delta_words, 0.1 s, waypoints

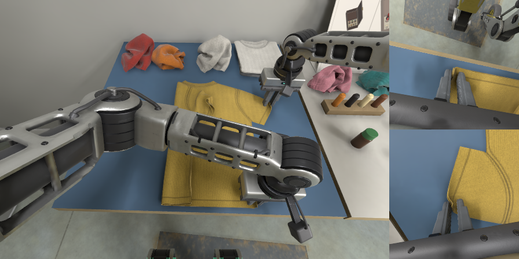R 248 467 440, -4 100 3, -100 -4 2, 13. L 144 467 123, -4 100 0, -100 -4 2, 12. Base. Head 0 55. Camera 541, 0 82 57, 100 0 0

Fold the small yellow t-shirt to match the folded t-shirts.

R left 2 down 2 tipaway 0 close 4 L left 4 down 2 away 1 tipaway 0 close 4 B500500500 E500502
